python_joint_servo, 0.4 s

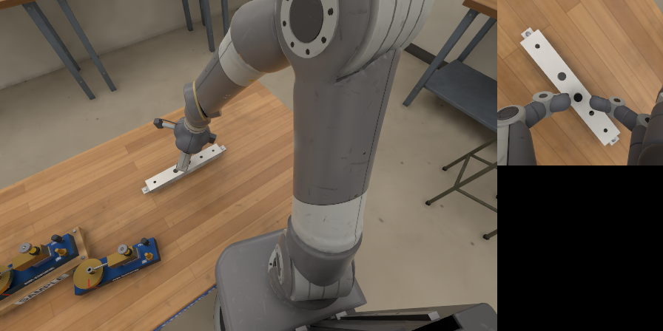R joints 12 16 32 129 11 24 18, 498 208 72, 20 33 -92, 92 -38 6, 26, tips 0 -25 158, 30 122 159, 0 24 160, -30 125 157. Torso joints 745. Base. Camera 6 138 720, 51 -15 -85, -28 -96 0
arm.servo_j([0.212, 0.281, 0.555, 2.250, 0.200, 0.427, 0.306])
arm.gripper.move(0.026)
arm.move_thumb(0.000, -0.025, 0.158)
arm.move_index(0.030, 0.122, 0.159)
arm.move_middle(0.000, 0.024, 0.160)
arm.move_ring(-0.030, 0.125, 0.157)
torso.move(0.745)
base.move(0.000, 0.000, 0.000)

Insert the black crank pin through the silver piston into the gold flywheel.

arm.servo_j([0.175, 0.331, 0.524, 2.256, 0.186, 0.364, 0.340])
arm.move_index(0.030, 0.125, 0.157)
arm.move_middle(0.000, 0.023, 0.161)
